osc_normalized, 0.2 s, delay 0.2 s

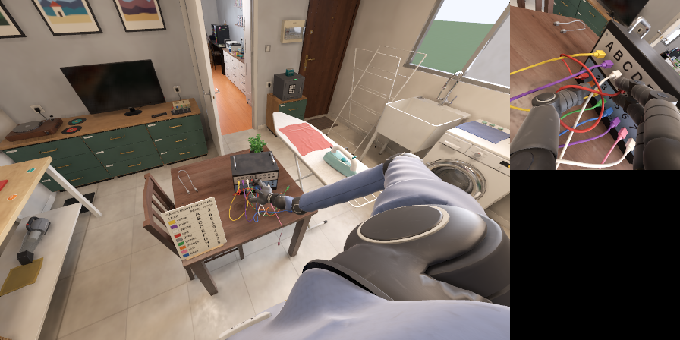R 751 -419 875, 89 18 -42, 38 -80 46, 39, tips 0 -18 177, 15 44 178, -15 43 177. Base. Camera 122 -54 1738, 61 -39 -69, -54 -84 0

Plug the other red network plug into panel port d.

[0.009, 0.007, -0.008, 0.000, 0.000, 0.000, 0.28, 0.000, 0.000, 0.000, 0.000, 0.020, -0.003, 0.000, 0.007, -0.006, 0.000, 0.000, 0.000]
